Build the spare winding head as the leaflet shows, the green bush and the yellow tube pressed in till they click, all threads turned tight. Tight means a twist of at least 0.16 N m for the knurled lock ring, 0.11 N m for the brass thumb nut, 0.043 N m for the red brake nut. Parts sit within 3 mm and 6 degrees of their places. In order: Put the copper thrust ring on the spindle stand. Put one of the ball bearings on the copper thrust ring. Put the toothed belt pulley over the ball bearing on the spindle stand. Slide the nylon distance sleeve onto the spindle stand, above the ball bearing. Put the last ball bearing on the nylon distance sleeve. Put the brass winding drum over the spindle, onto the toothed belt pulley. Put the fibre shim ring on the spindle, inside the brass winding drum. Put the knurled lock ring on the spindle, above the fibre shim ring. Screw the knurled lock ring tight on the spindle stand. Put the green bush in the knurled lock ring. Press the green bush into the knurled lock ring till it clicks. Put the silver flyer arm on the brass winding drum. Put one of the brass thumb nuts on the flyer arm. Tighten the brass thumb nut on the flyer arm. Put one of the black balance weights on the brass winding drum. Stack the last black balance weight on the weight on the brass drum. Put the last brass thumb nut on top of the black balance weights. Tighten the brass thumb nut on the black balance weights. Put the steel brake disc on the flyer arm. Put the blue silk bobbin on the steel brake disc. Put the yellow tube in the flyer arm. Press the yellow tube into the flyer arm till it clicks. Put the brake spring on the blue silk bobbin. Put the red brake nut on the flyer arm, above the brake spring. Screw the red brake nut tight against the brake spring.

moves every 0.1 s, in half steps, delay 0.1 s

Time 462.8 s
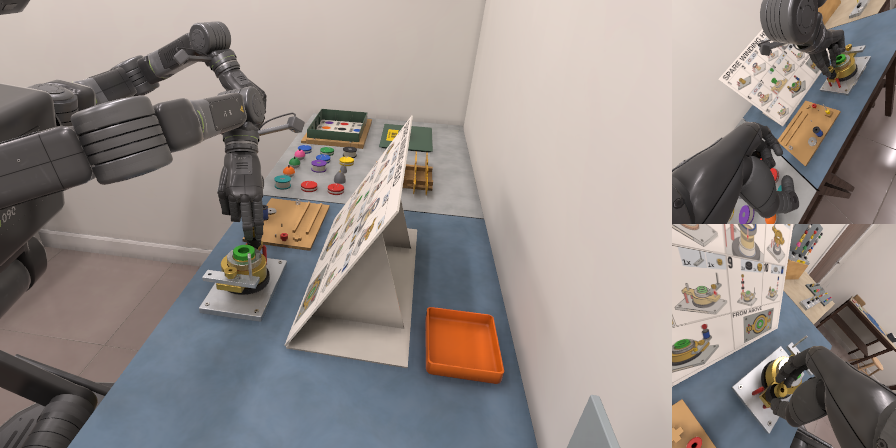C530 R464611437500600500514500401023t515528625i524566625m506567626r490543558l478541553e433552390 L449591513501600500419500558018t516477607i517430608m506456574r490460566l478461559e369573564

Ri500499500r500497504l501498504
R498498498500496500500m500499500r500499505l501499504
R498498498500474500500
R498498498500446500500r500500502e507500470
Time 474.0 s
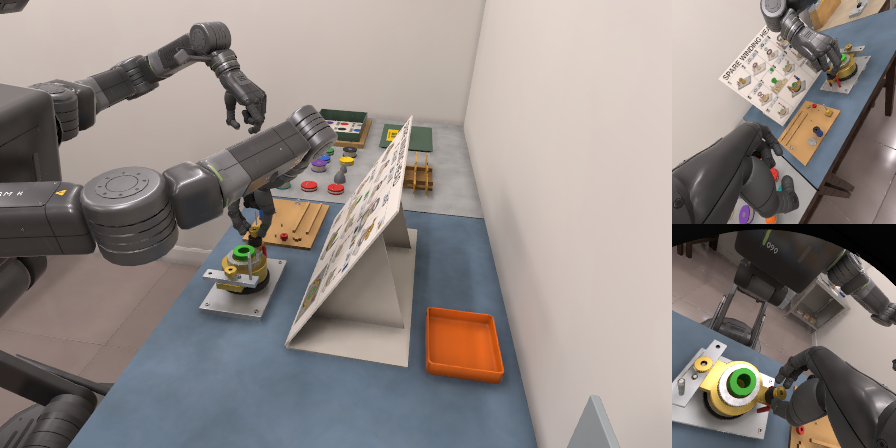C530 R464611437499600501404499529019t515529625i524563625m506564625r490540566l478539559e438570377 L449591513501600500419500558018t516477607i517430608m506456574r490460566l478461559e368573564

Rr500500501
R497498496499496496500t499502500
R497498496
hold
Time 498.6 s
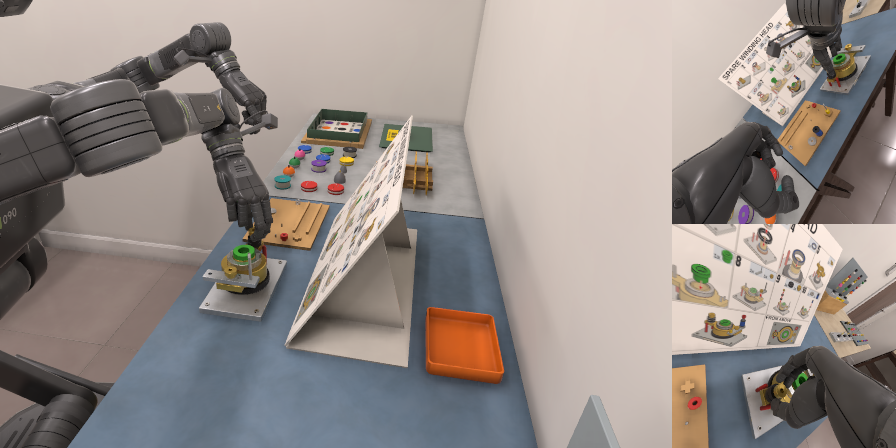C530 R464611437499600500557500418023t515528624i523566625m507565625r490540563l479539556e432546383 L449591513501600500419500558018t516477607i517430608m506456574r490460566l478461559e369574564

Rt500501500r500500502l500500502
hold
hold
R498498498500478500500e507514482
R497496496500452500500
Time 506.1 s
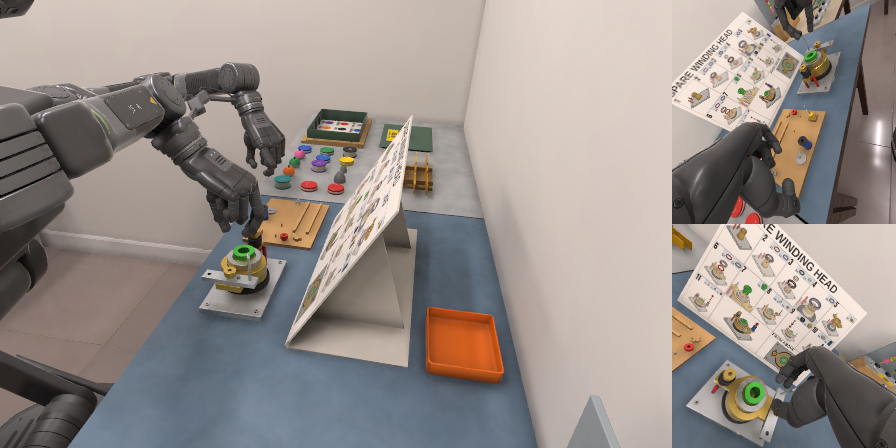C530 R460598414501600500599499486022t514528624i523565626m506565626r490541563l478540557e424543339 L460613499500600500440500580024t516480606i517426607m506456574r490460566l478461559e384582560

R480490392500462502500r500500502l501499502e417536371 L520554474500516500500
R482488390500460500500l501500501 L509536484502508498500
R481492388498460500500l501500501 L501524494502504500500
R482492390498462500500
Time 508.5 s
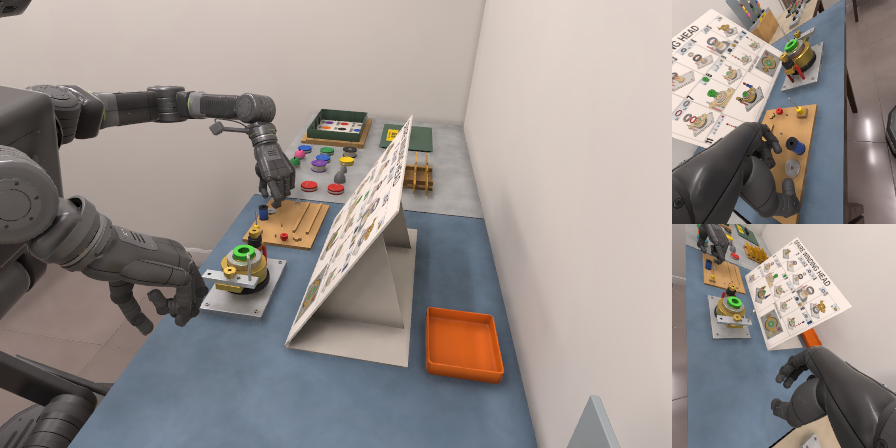C530 R450594355500600500583500556022t515528625i524565625m506565626r490540566l479539559e374567292 L465627493500600501451500587024t516480606i517426607m506456574r490460566l478461559e391588556

L498510498
L498516498
L498518498
L498514500
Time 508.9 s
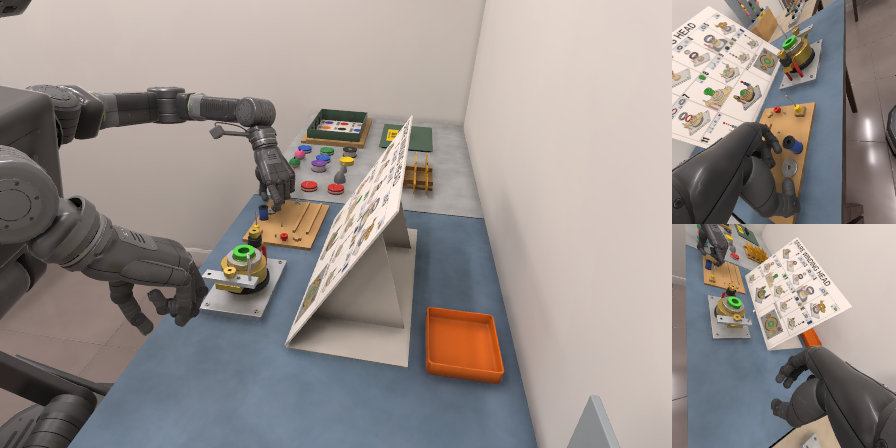C530 R450594356500600500583500556022t515528625i524565625m506565626r490540566l479539559e374567292 L465630493500600501451500587024t516480606i517426607m506456574r490460566l478461559e390588556

L498508500
L498506500
L498504500
L498504500
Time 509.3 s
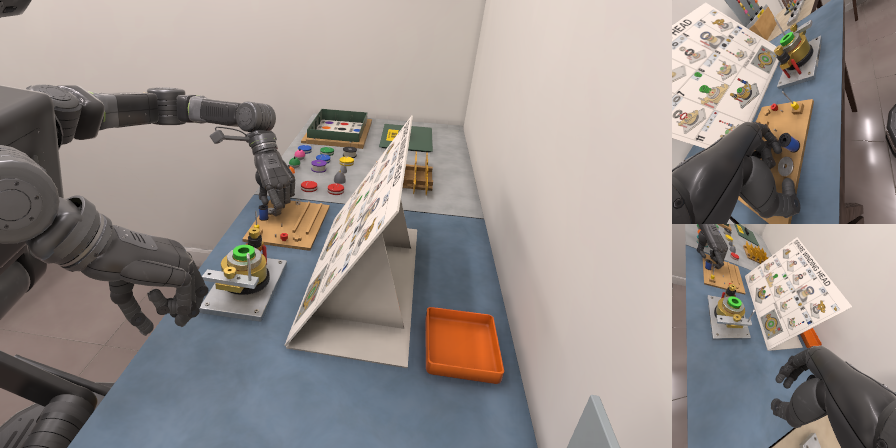C530 R450594356500600500583500556022t515528625i524565625m506565626r490540566l479539559e374567292 L465632493500600501451500587024t516480606i517426607m506456574r490460566l478461559e390589556

L498504500
L498504500
L498504500
hold
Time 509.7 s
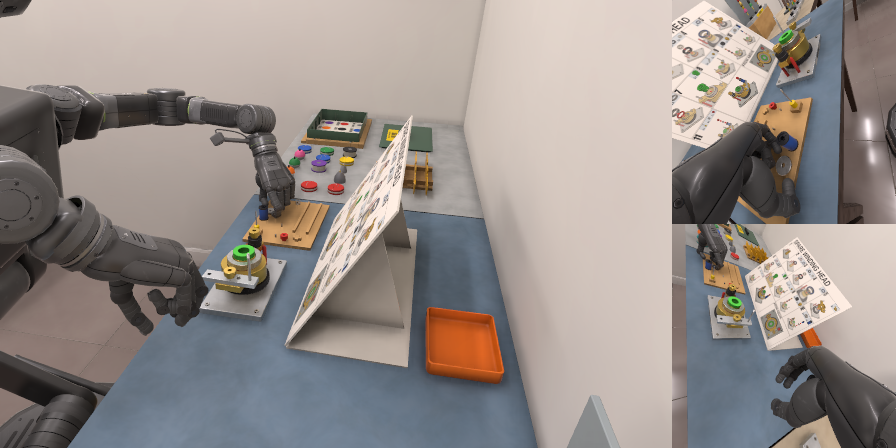C530 R450594356500600500583500556022t515528625i524565625m506565626r490540566l479539559e374567292 L465633493500600501451500587024t516480606i517426607m506456574r490460566l478461559e390589556

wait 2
L498500500t500495500i500504501
hold
L498502500i500504501
Lt501497500i501505501
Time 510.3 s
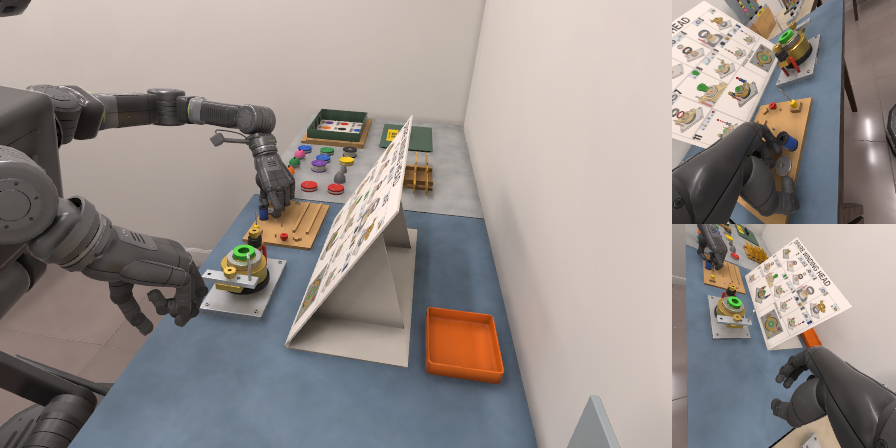C530 R450594355500600500583500556022t515528625i524565625m506565626r490540566l479539559e374567292 L465633492501600500451500587019t516477607i517429607m506456574r490460566l478461559e390590556

hold
L498500502500500500500i500505501
Lt500498500i500505500
Lt500497500i500505500
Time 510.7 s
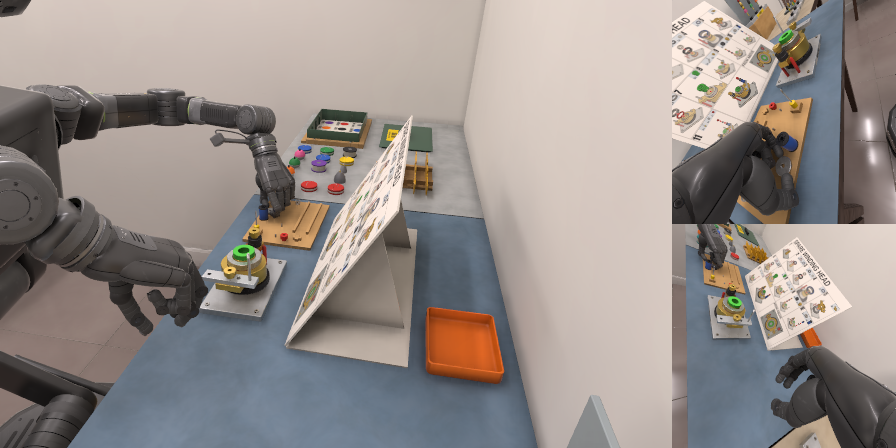C530 R450594355500600500583500556022t515528625i524565625m506565626r490540566l479539559e374567292 L465633492501600500451500587013t517474607i518434608m506456574r490460566l478461559e390590556

L498502502t500500499i500501499
Lt500498498i501503498m500500498r500500499l501500499
Li501504498m500500497r500500497l501500497
Lt500497499m500500497
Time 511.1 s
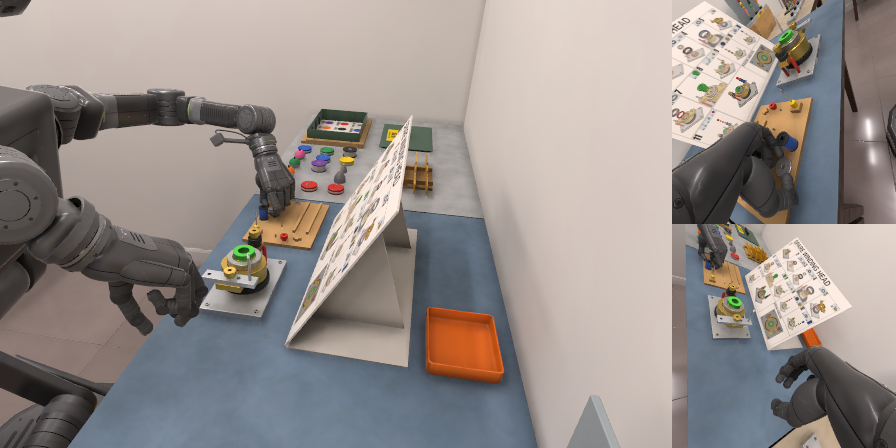C530 R450594355500600500583500556022t515528625i524565625m506565626r490540566l479539559e374567292 L465633493501600500451500587012t517474606i518435607m506456574r490460565l479461559e390590556

L498500500m500500497r500500497l501500497
Lm500500497r500500497
L498500500m500500497l500500498
R498498500 Lm500500497r500500497l500500498
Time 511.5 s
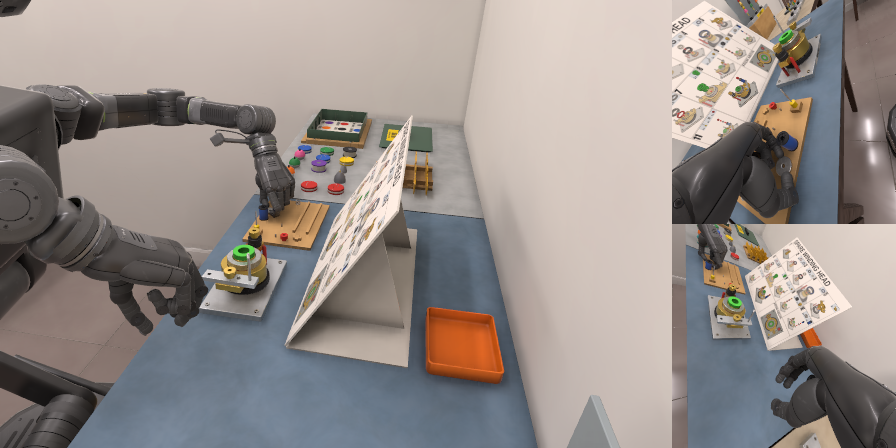C530 R450593355500600500583500556022t515528625i524565625m506565626r490540566l479539559e374567292 L465633493501600500451500587012t518472606i518435607m506456569r490460561l479461556e390590556

hold
L498498500m500500497r500499498l500499498
L498494500
L498490500
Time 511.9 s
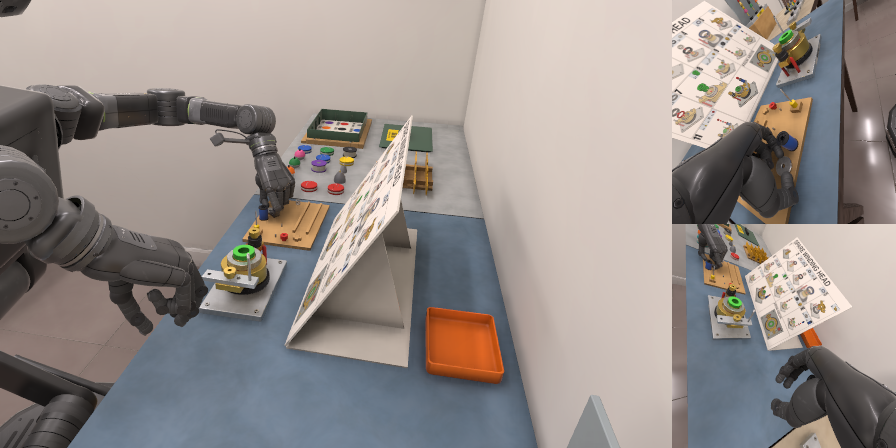C530 R450594355500600500583500556022t515528625i524565625m506565626r490540566l479539559e374567292 L465633493501600500451500587011t518472606i518435608m506456566r490460559l479460553e390590556

L502480500m500499499r499499499l500499499
L504472499500498498500
L511466496500496500500
L517464495500494500500
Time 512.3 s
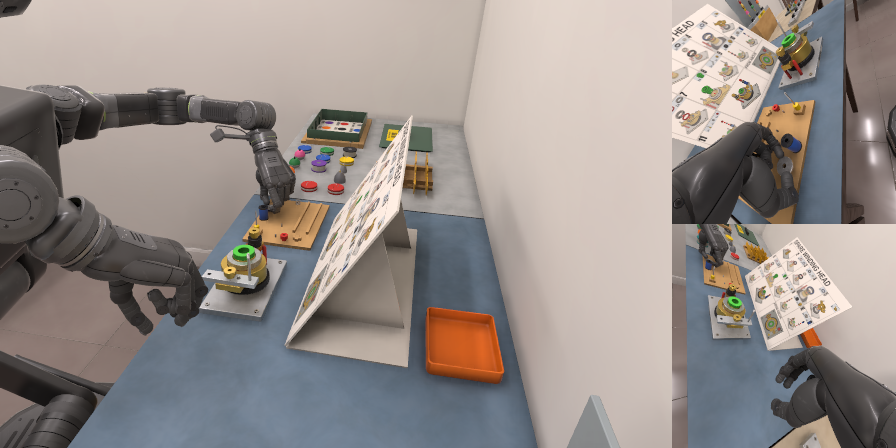C530 R450593356500600500583500556022t515528625i524565625m506565626r490540566l479539559e374567292 L465630493501600500451500587012t518472606i518435608m506455564r490458557l478459552e390589556

R498498500 L526460489500492500500
L531456482500492500500
L524454465500498500500
L512458445500508500500
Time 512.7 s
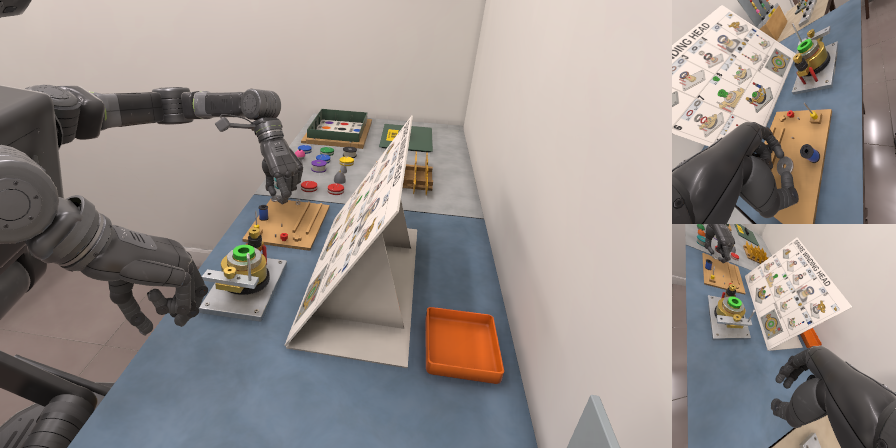C530 R450593356500600500583500556022t515528625i524565625m506565626r490540566l479539559e374567292 L470622490500600500447500585012t518472606i518435608m506455564r490458557l478459552e396588553

L499462427500516498500
L489464419500522498500
L481466410500528500500e552490462
L478468402500532500500
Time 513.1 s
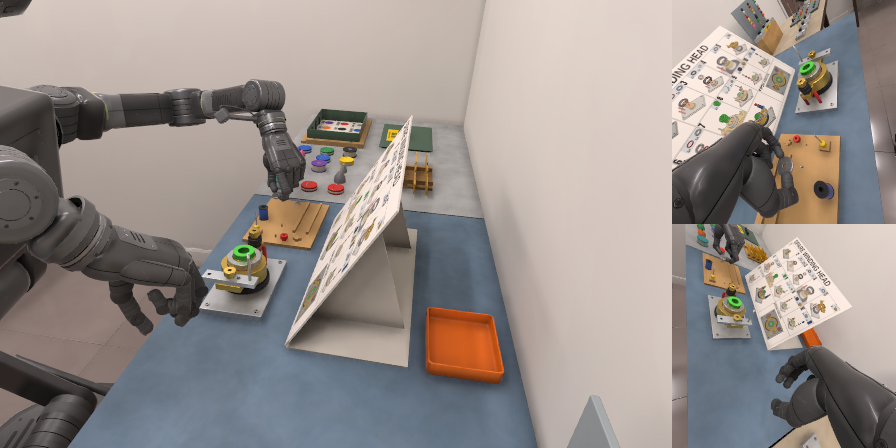C530 R450594355500600500583500556022t515528625i524565625m506565626r490540566l479539559e374567292 L471615477501600500455500589012t518472606i518435608m506455564r490458557l478459552e405587547

L479470396500532500500
L481474396500532500500
L487476397500532500500
L491478396498532500500
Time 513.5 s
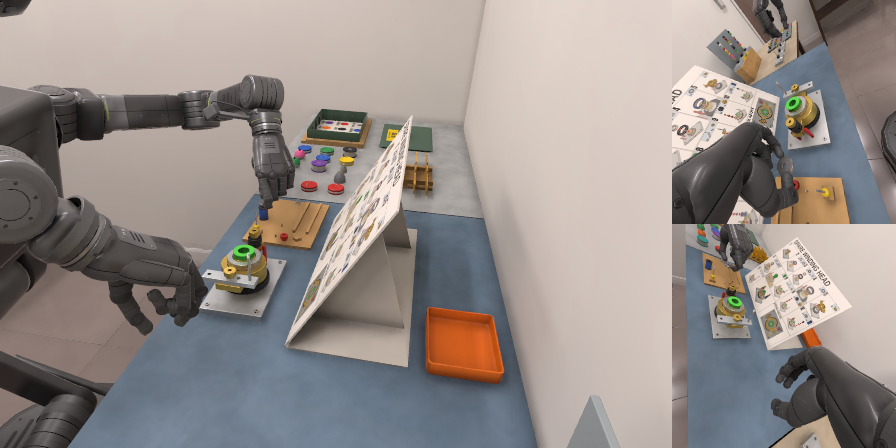C530 R450593355500600500583500556022t515528625i524565625m506565626r490540566l479539559e374567292 L467609456501600500476500597012t518472606i518435608m506455564r490458557l478459552e417586536

L493482398498530500500e556490418
L496484403500526500500e548484420
L500484411500524498500e542484421
L501484416498524498500
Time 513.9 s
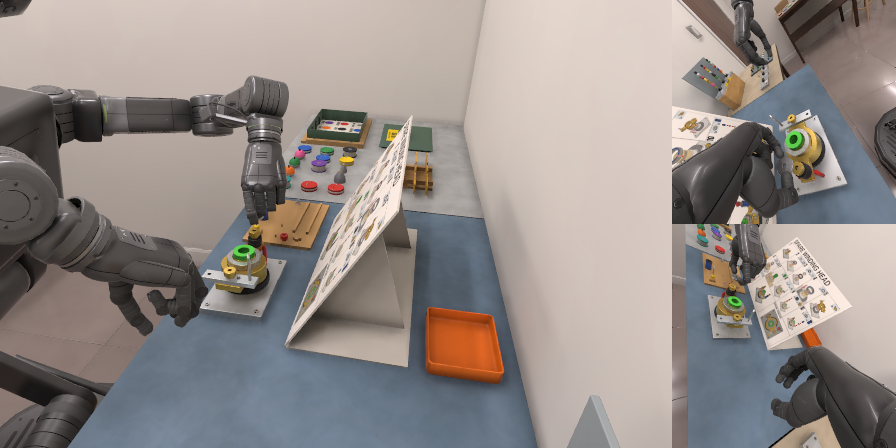C530 R450594355500600500583500556022t515528625i524565625m506565626r490540566l479539559e374567292 L466605434500600500497500600012t518472606i518435608m506455564r490458557l478459552e429584519

L502488424498522500500
L504486432500520500500
L504488442500518498500
L501490449498518498500
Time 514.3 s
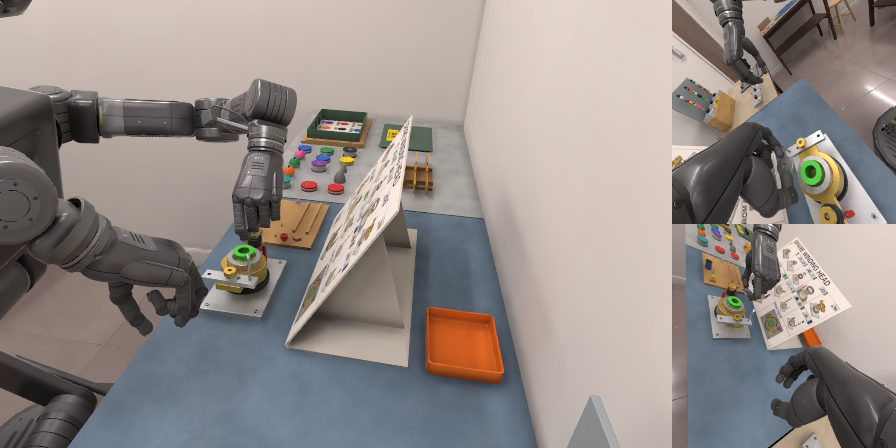C530 R450594355500600500583500556022t515528625i524565625m506565626r490540566l479539559e374567292 L466603418500600500513500599012t518472606i518435608m506455564r490458557l478459552e435581503

L500496457498514500500
L502500467500512500500
L502506477
L500508488500504498500
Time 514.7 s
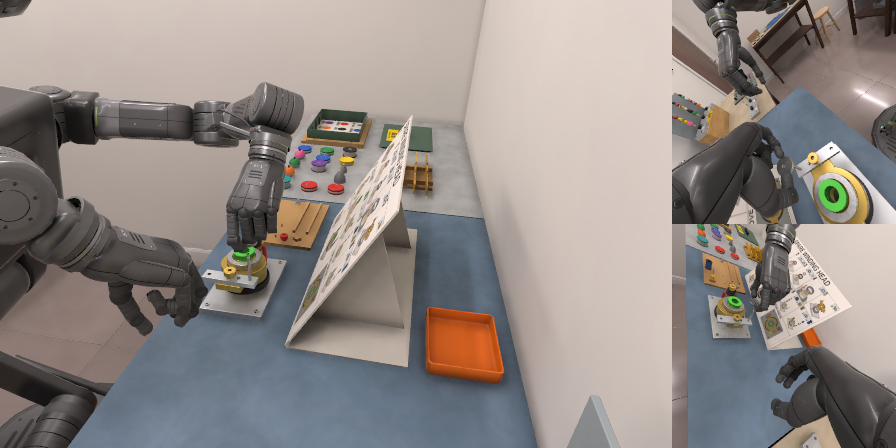C530 R450594355500600500583500556022t515528625i524565625m506565626r490540566l479539559e374567292 L467602408500600500524500597012t518472606i518435608m506455564r490458557l478459552e437580493

L497508496
L498502500
hold
hold
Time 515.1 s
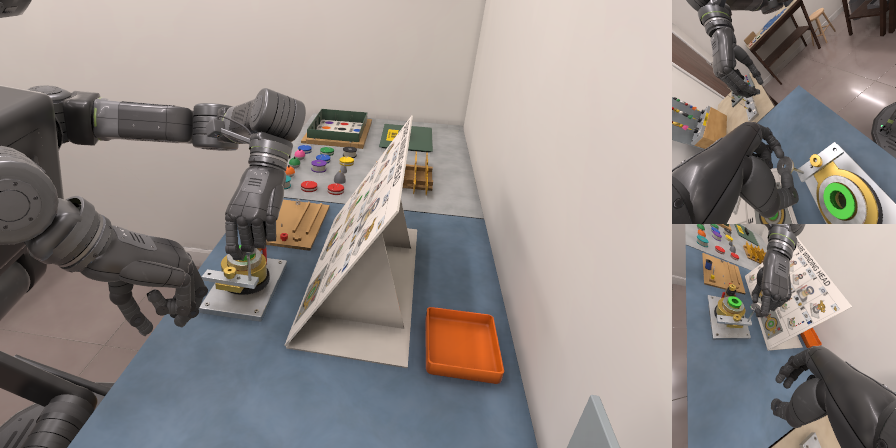C530 R450593355500600500583500556022t515528625i524565625m506565626r490540566l479539559e374567292 L467604406501600500526500597012t518472606i518435608m506455564r490458557l478459552e437581491

hold
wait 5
L497498505
hold
hold
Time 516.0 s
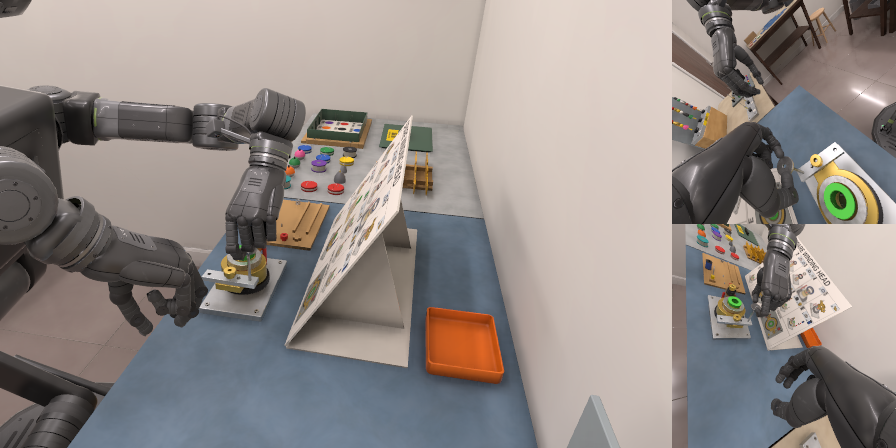C530 R450594355500600501583500556022t515528625i524565625m506565626r490540566l479539559e374567292 L467604406501600499526500597012t518472606i518435608m506455564r490458557l478459552e437581491

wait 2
L498498500
L498500498
L498502498
L498504500
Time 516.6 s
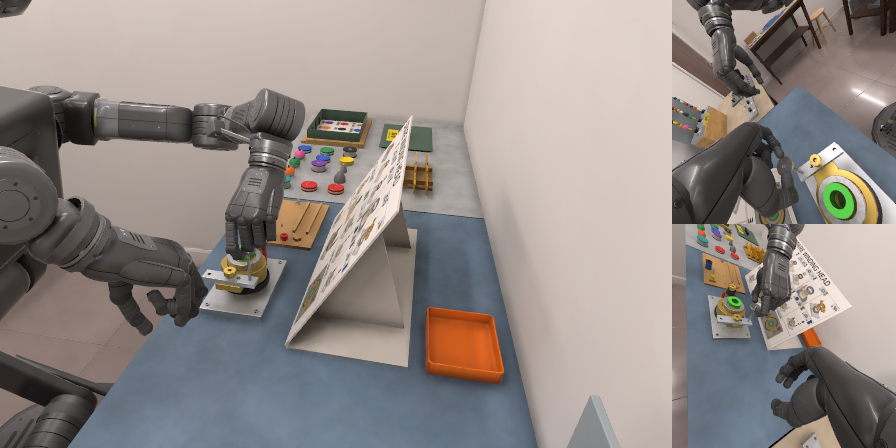C530 R450594355500600501583500556022t515528625i524565625m506565626r490540566l479539559e374567292 L467604406501600499526500597012t518472606i518435608m506455564r490458557l478459552e437581491

L498504502
hold
L496500503
L496500503
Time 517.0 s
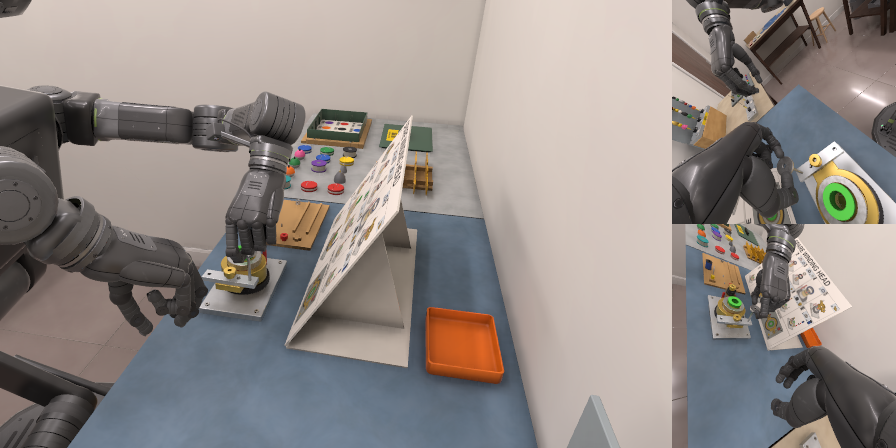C530 R450594355500600501583500556022t515528625i524565625m506565626r490540566l479539559e374567292 L467605406501600499526500597012t518472606i518435608m506455564r490458557l478459552e437581491

L498502502
L498502502
L498504500
L498506500
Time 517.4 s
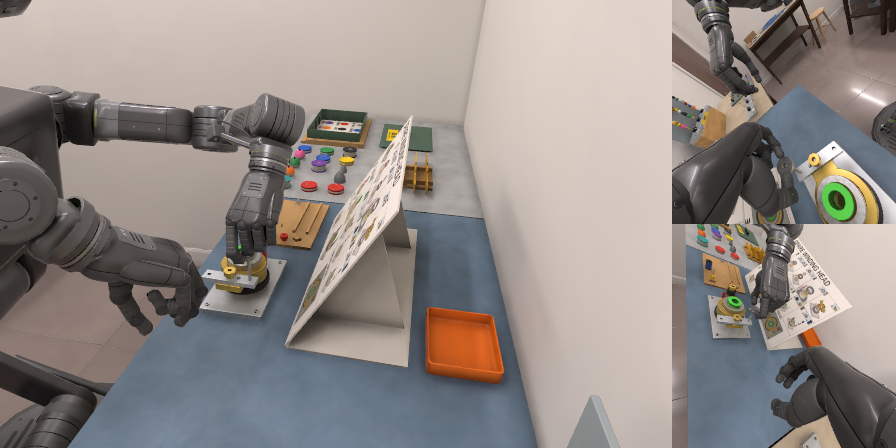C530 R450594355500600501583500556022t515528625i524565625m506565626r490540566l479539559e374567292 L467606406501600499526500597012t518472606i518435608m506455564r490458557l478459552e437582491

L498510502
L498510502
L498510502
L498508502e500498500
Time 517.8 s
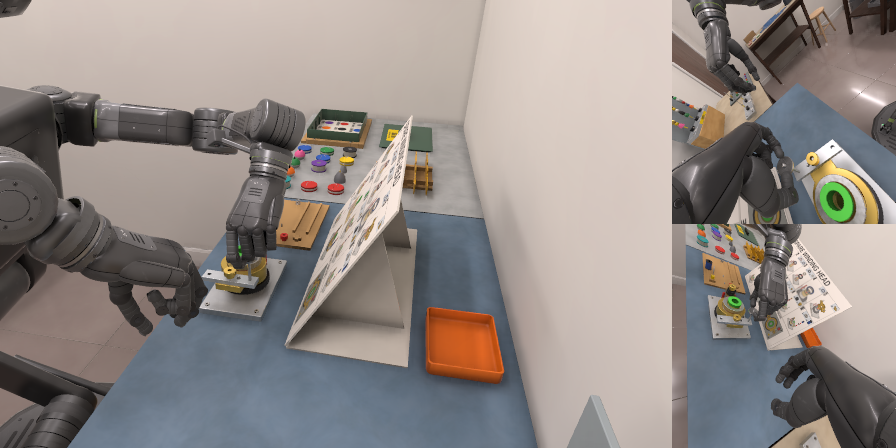C530 R450594355500600501583500556022t515528625i524565625m506565626r490540566l479539559e374567292 L467608406501600499526500597012t518472606i518435608m506455564r490458557l478459552e437583491

L496510503
L496508503
L498510502
L498510500
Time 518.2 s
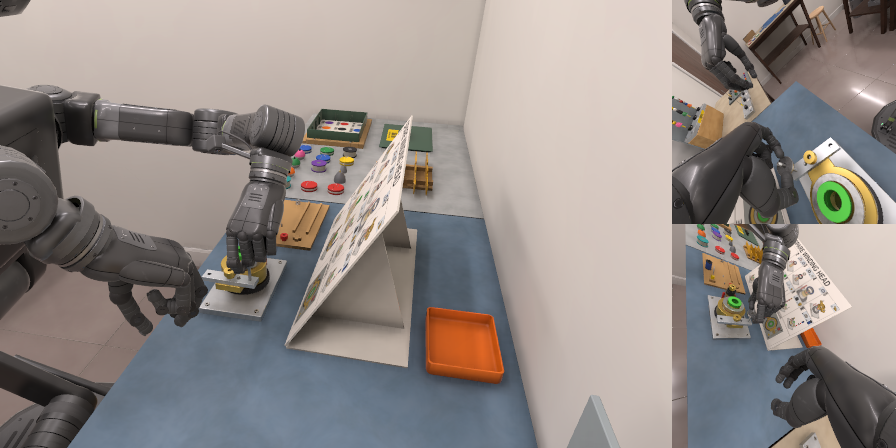C530 R450593355500600500583500556022t515528625i523565625m506565626r490540566l479539559e374567292 L467611406501600499526500597012t518472606i518435608m506455564r490458557l478459552e437584492

L498510500
L498510502
L498508502
L498508502
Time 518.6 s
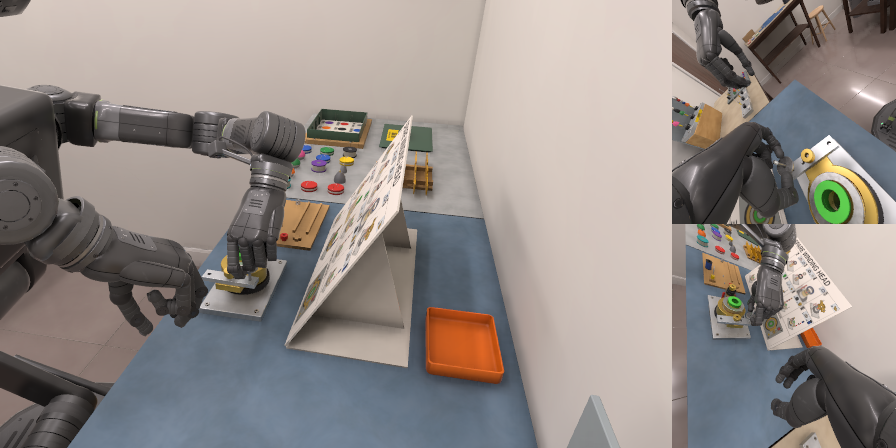C530 R450594355500600501583500556022t515528625i524565625m506565626r490540566l479539559e374567292 L467613406501600499526500597012t518472606i518435608m506455564r490458557l478459552e437585492

L498508500
L498510502
L496510503
L496510503
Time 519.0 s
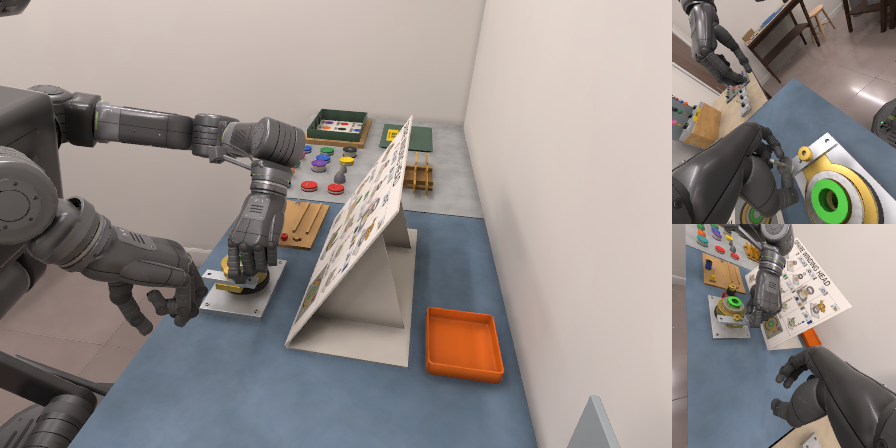C530 R450594355500600501583500556022t515528625i524565625m506565626r490540566l479539559e374567292 L467615406501600500526500597012t518472606i518435608m506455564r490458557l478459552e436587492

L498510500
L498508502
L498504502
hold
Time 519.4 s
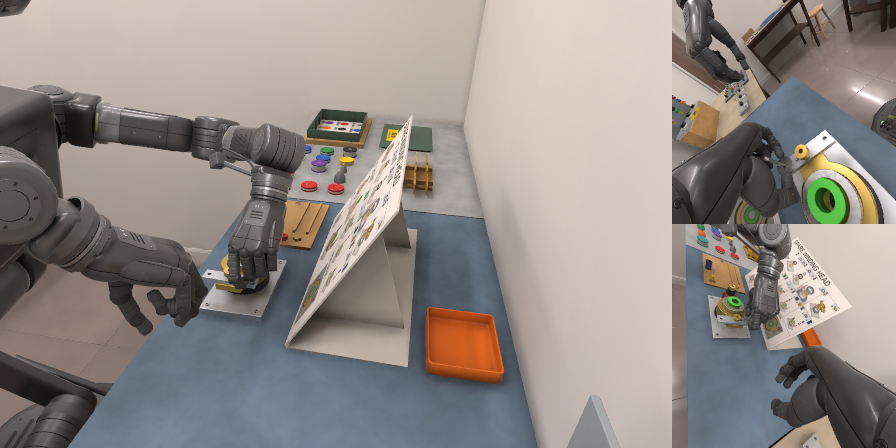C530 R450594355500600500583500556022t515528625i524565625m506565626r490540566l479539559e374567292 L467618406501600499526500597012t518472606i518435608m506455564r490458557l478459552e436588492

hold
hold
Lt499499500
Lt500499500i500501500
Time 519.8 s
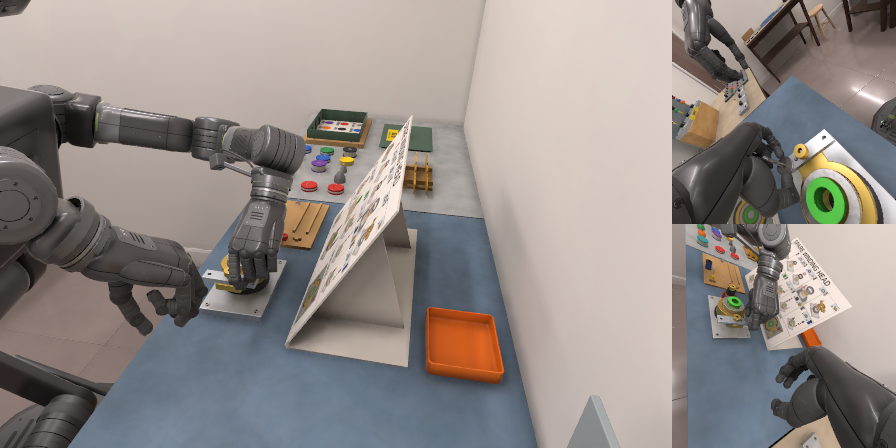C530 R450594355500600501583500556022t515528625i524565625m506565626r490540566l479539559e374567292 L467618406501600499526500597012t518472606i518435608m506455564r490458557l478459552e436588492

Lt500501500i500499500
Lt500502499i500498500
Lt500503500i500497500
Lt499504500i499495500m500501504r500501503l500500502
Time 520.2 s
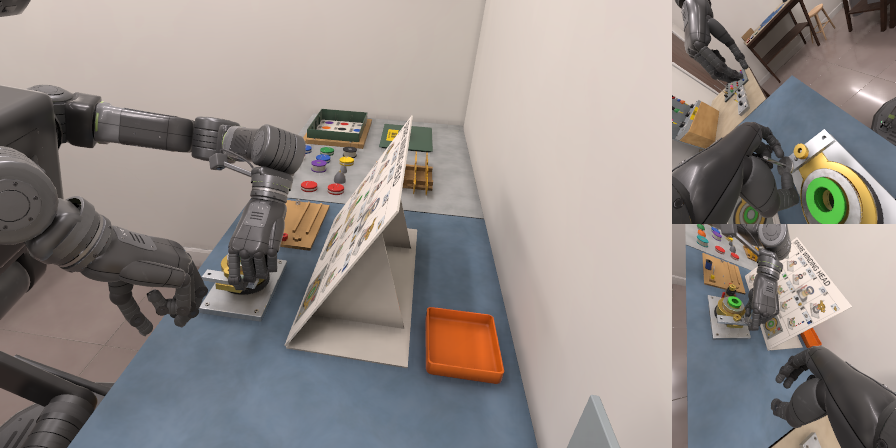C530 R450594355500600501583500556022t515528625i524565625m506565626r490540566l479539559e374567292 L467618406501600499526500597014t518473606i518434608m506455564r490458557l478459552e436588492

Lm500500506r501503503l501503503
Lm500500506r500501505l501502505
Lm500500505r500500504l500500503
Lm500501504r500500503l500500503
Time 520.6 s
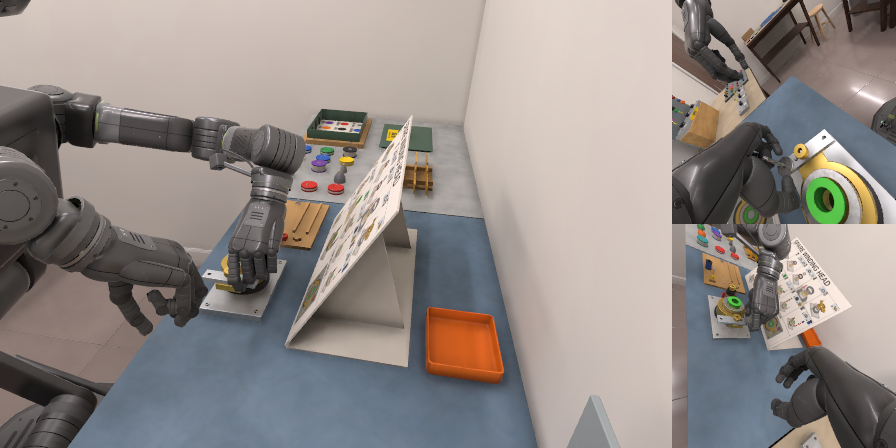C530 R450594355500600501583500556022t515528625i523565625m506565626r490540566l479539559e374567292 L467618406501600499526500597019t517477606i517430608m506456570r490460562l479461556e436588492

Lr500500502
Lm500500502r500500502
Ll501500502
hold
L498486502
L498470502r500500501
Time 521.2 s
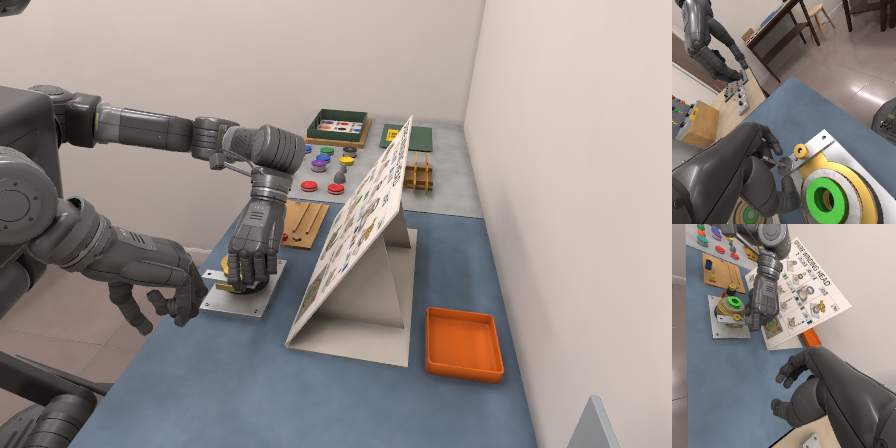C530 R450594355500600500583500556022t515528625i524565625m506565626r490540566l479539559e374567292 L467618406501600499526500597019t517477606i517430608m506456574r490460565l479461559e436588492

L498448500
L496430501
L496426501
L498440502e505460493
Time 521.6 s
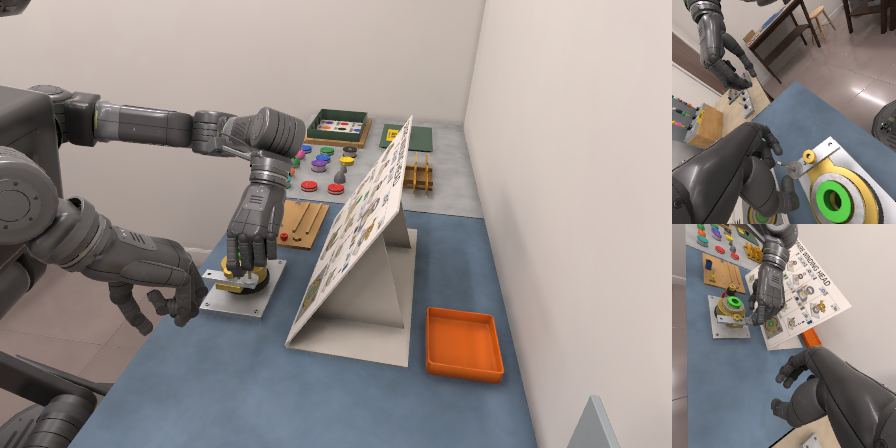C530 R450594355500600500583500556022t515528625i524565625m506565626r490540566l479539559e374567292 L467609406501600499526500597019t517477606i517430608m506456574r490460566l479461560e437584491

L498462502
hold
hold
hold
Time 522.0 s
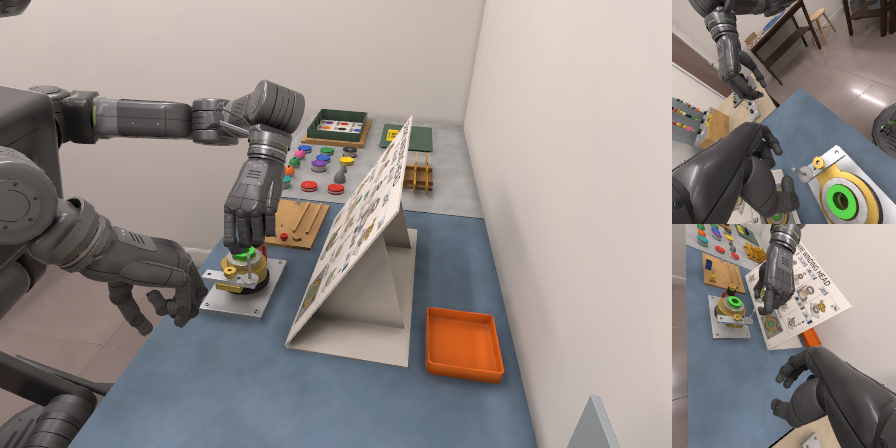C530 R450594355500600501583500556022t515528625i523565625m506565626r490540566l479539559e374567292 L467601406501600500526500597019t517477606i517430608m506456574r490460566l479461560e438578491

hold
Lt501503505i500495507m500500505
Lt501512514i501484515m499495524
Lt500525517i501472515m498472543
Lt500529511i506474508m497449543
Lt499521503i506486502m498449524
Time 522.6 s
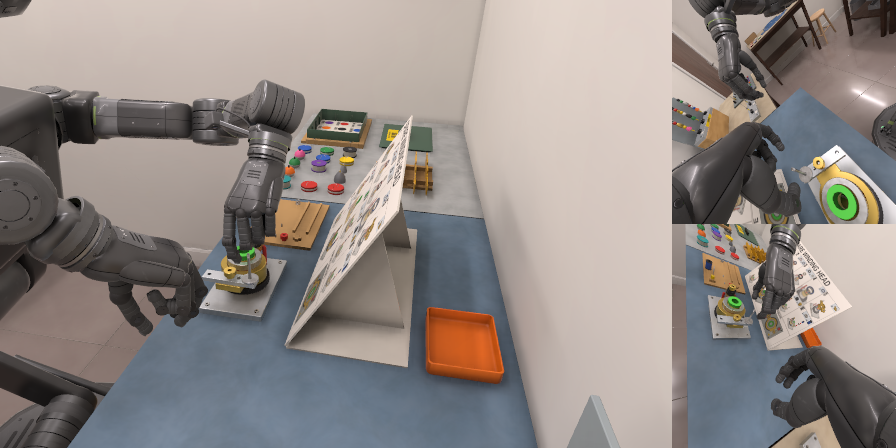C530 R450594355500600500583500556022t515528625i524565625m506565626r490540566l479539559e374567292 L467601406501600499526500597045t518490621i517411623m505450602r490460566l479461560e438578491

Lt498511499i505494499m503467505
L498496502m503484499
hold
hold
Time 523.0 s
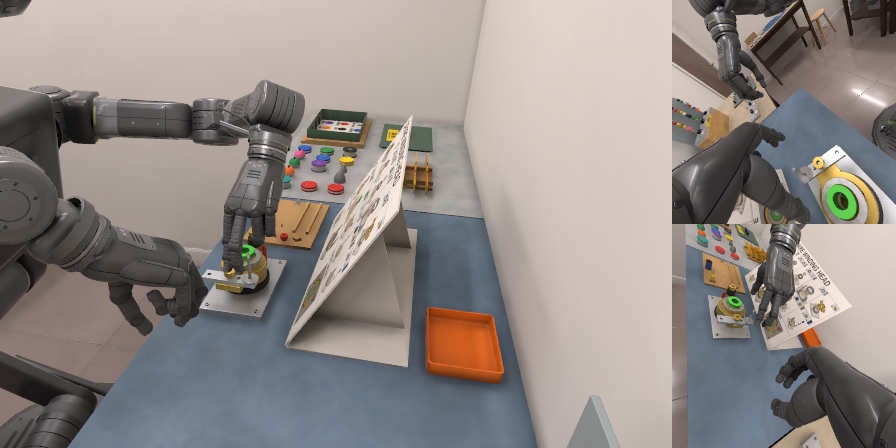C530 R450594355500600501583500556022t515528625i524565625m506565626r490540566l479539559e374567292 L467601406501600499526500597096t516511623i523398625m505397625r490460566l479461560e438578491

hold
hold
L496486511500498500500t500491502i500501500m500504500
L496476523500496500500t500485502i500507500m500509500
L494472546500490500500t500485501i500508499m500512500
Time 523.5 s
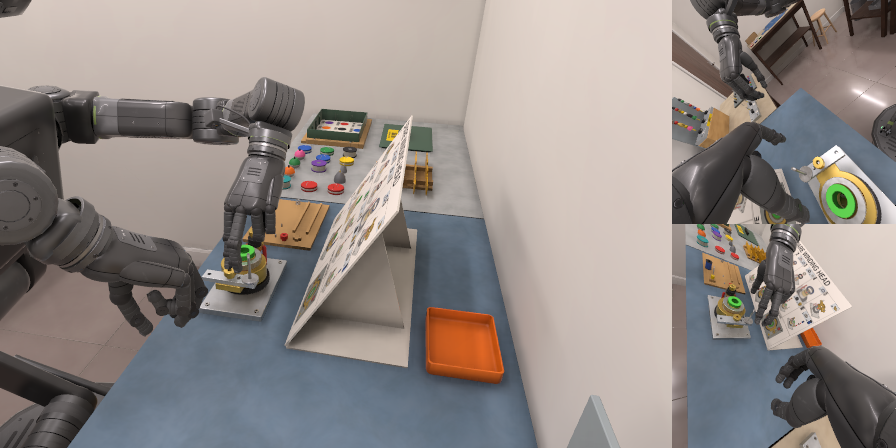C530 R450594355500600501583500556022t515528625i524565625m506565626r490540566l479539559e374567292 L467599407501600500525500597093t516507624i523401626m506397625r490460566l479461560e438578491

L492476569500484500500t499489500m500512500
L491482591500478500500t499490499i501507499m500512500
L489488604500474500500t500488500i501511500m500512500
L488496610500472502500t500488500i500513500m500512500e464506600
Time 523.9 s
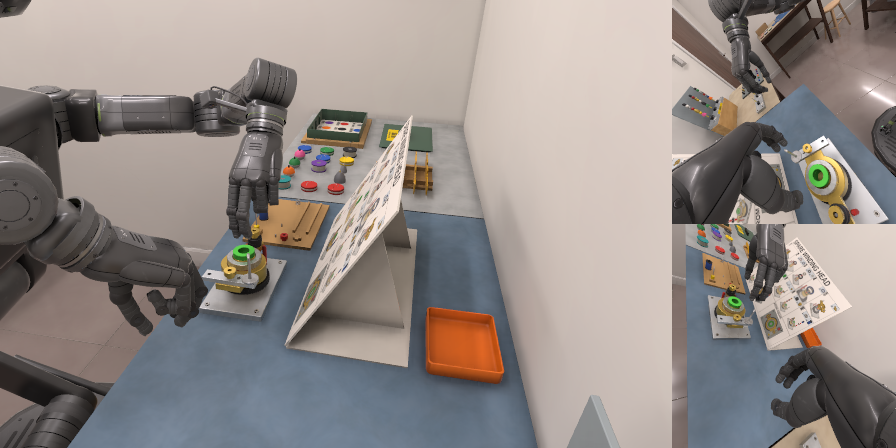C530 R450594355500600501583500556022t515528625i524565625m506565626r490540566l479539559e374567292 L466595422501600500513500599064t515491624i524411625m506413625r490460566l479461560e435577503

L488502610500472502500t500489500i500512500m500512500e455506600
L488512610500472500500t500491500i500512500m500512500
L490518610500474500500t500499500i500502500m500502500r500500499l500500499
L489524608500474500500t501495499i499503500m500503499r500500497l500500498
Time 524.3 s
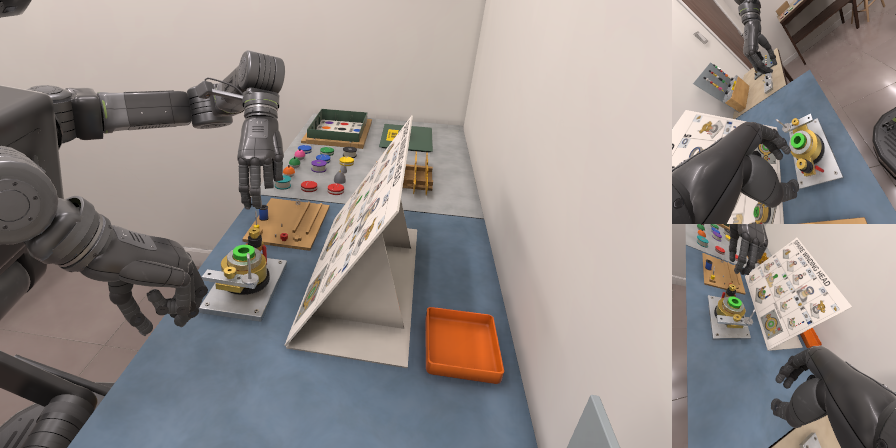C530 R450593355500600501583500556022t515528625i524565625m506565626r490540566l479539559e374567292 L464596445501600500492501600035t515478625i524427625m506428625r490460566l479461560e426579525

L489528606500474500500t500498500i500503500m500503500r500499500l500499500
L489532606500474502500t500498500i500503500m500503500
L489534606500474502500l500500501e423506569
L490538599502476500500t500498500i500502500m500501500
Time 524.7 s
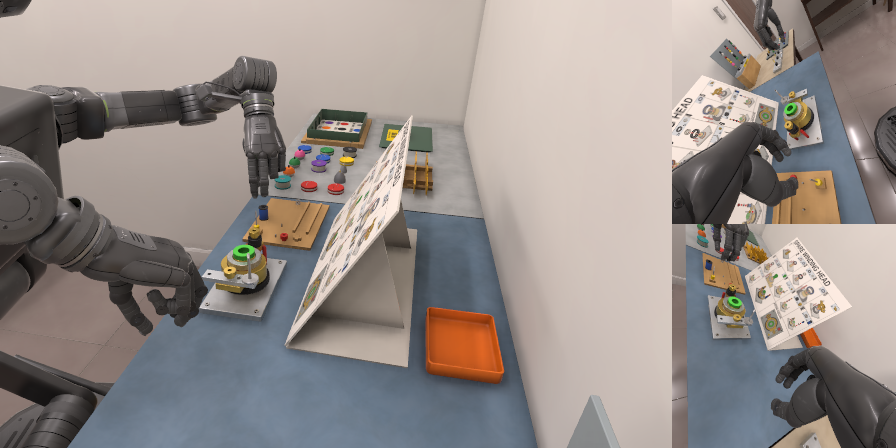C530 R450593355500600501583500556022t515528625i524565625m506565626r490540566l479539559e374567292 L463603466501600500474501597031t515476624i524430625m506430625r490459566l479460559e413584542

L491544591502478500500t499500500i500501500
L492550569500484500500t500501500
L496552543500488500500t500501500
L498544521
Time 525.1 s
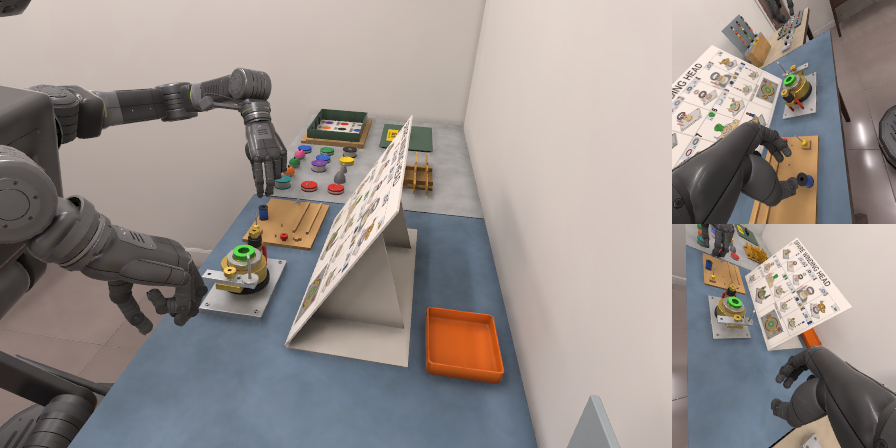C530 R450593356500600500583500556022t515528625i524565625m506565626r490540566l479539559e374567292 L461613483501600500461501592030t515476624i524431625m506431625r490459566l479461560e398585553

L498530509
L498516500
hold
hold
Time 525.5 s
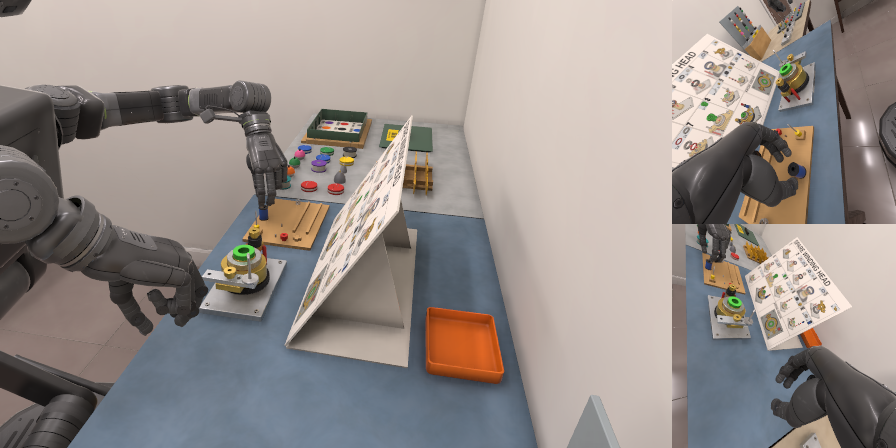C530 R450594355500600500583500556022t515528625i524565625m506565626r490540566l479539559e374567292 L461619485501600500459500591030t515476624i524431625m506431625r490459566l479461560e394587554

L498496500
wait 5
L500498498
hold
hold
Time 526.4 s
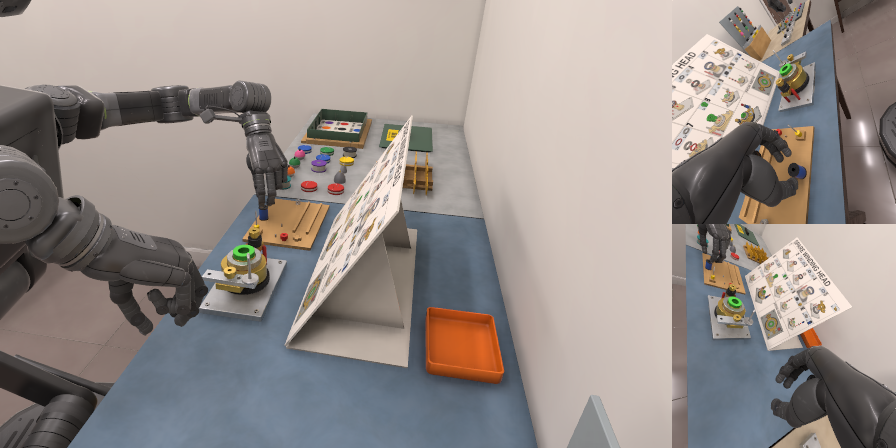C530 R450593356500600500583500556022t515528625i524565625m506565626r490540566l479539559e374567292 L461618485501600500459500591030t515476624i524431625m506431625r490459566l479461560e395587554

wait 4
L496508501
L496518503
L496524503
L498524500
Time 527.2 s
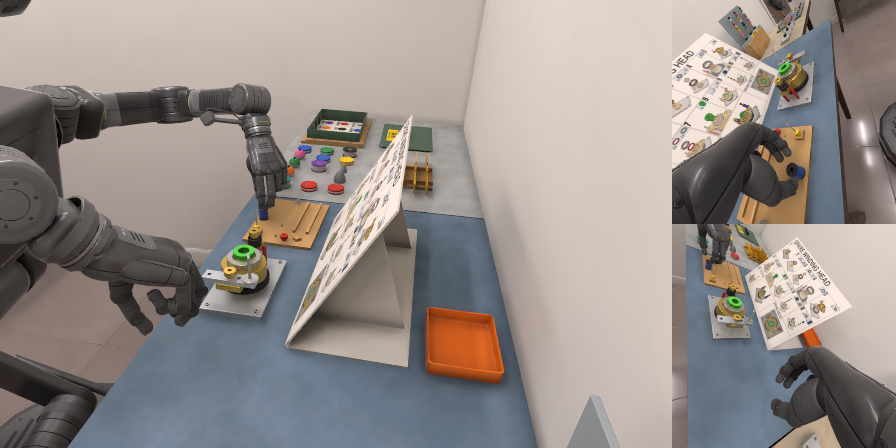C530 R450593355500600500583500556022t515528625i524565625m506565626r490540566l479539559e374567292 L461620485501600500459500591030t515476624i524431625m506431625r490459566l479461560e394588554

L498518500
L498512500
hold
hold
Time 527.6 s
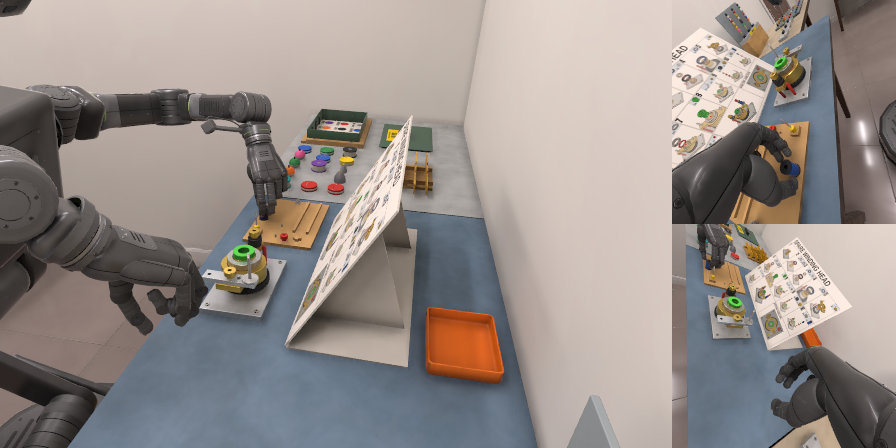C530 R450593356500600500583500556022t515528625i524565625m506565626r490540566l479539559e374567292 L461625485501600500459500591030t515476624i524431625m506431625r490459566l479461560e393589555

L498498500
Lt500495500i500505500m500505500
hold
Lt500495500i500505500m500505500
Lt500496500i500505500m500505500
